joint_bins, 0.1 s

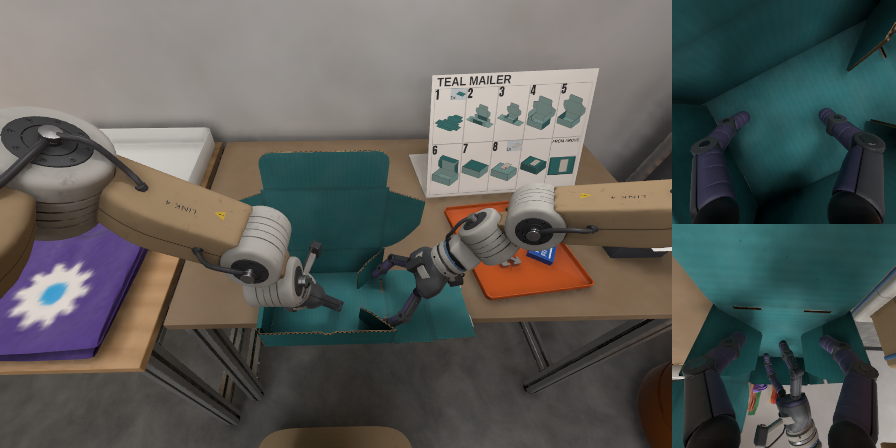R joints 81 33 -117 93 -25 11 -31, 383 -97 41, -1 62 -78, -100 -1 0, 87, tips 0 -53 146, 0 50 147. L joints 88 -1 -125 95 -47 -29 -112, 400 36 19, 39 -16 -91, -41 -91 -1, 82, tips 0 50 146, 0 -49 147. Torso joints 534. Base. Head -1 49. Camera 94 -4 600, 65 -1 -76, -2 -100 0

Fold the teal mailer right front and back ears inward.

127 124 129 128 128 125 130 211 128 126 128 128 130 128 128 128 128 128 128 128 128 170 128 128 128 128 128 128 128 128 128 128 128 128
